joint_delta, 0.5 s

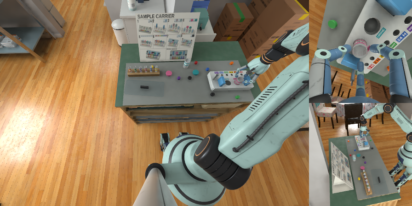R joints 43 37 85 6 52 -48, 402 -388 925, 0 -1 -100, 100 2 0, 48, tips 0 -32 146, 28 16 146, -28 16 147. Torso joints 270. Base. Camera 29 207 1493, 36 -2 -93, -4 -100 0

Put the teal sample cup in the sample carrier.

R413441514485539598501t500499500i500500500m500501500 B500500500
